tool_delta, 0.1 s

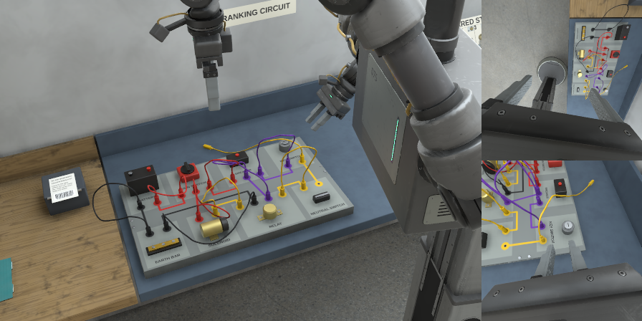R 175 1002 1412, -66 74 -13, -36 -16 92, 28. L -85 545 903, 0 100 0, -12 0 99, 110. Base. Camera 1135, -3 63 78, 100 5 0

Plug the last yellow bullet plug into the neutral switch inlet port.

R504549493499506468500 L501501500 B500500500
